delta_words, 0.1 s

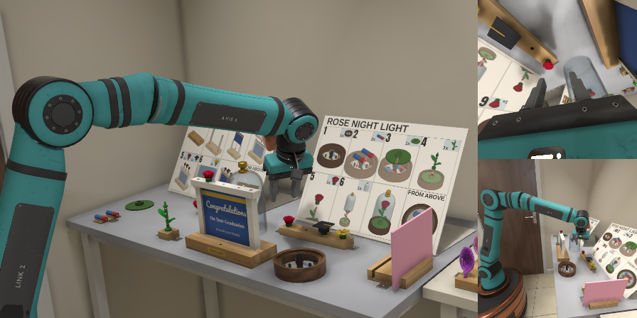R 70 476 1473, -16 90 41, -94 -1 -34, 46. Camera 595, -2 25 97, 100 9 0

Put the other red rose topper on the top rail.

R right 20 down 15 away 7 tipnear 1 cw 3 tipright 1
